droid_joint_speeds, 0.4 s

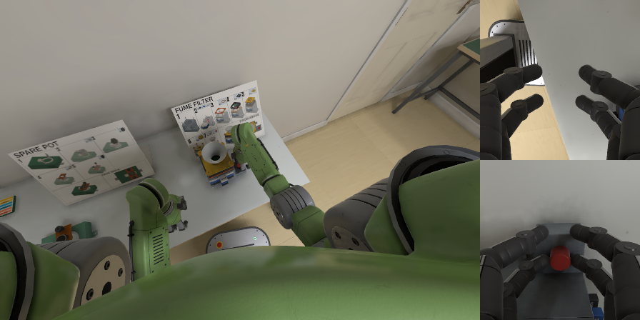R joints -16 -15 58 45 146 107 -33, 465 -84 61, 0 0 -100, -96 -27 0, 21, tips 19 -19 146, 18 18 147, -18 19 147, -18 -19 147. L joints -3 -59 48 122 123 144 -53, 238 188 184, 0 0 -100, 100 2 0, 37, tips 19 26 147, 18 -26 146, -18 -26 147, -18 26 147. Torso joints 813. Base. Camera 93 -10 859, 44 -7 -89, -17 -99 0

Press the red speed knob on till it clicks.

[0.00, 0.01, -0.02, -0.01, 0.01, -0.02, 0.00, 0.67, 0.000, -0.012, 0.000, 0.000, 0.015, 0.000, 0.000, 0.017, 0.001, 0.000, -0.017, 0.000, 0.00, 0.00, 0.00, 0.00, 0.00, 0.00, 0.00, 0.71, 0.000, 0.000, 0.000, 0.000, 0.000, 0.000, 0.000, 0.000, 0.000, 0.000, 0.000, 0.000, 0.000, 0.000, 0.000, 0.000]
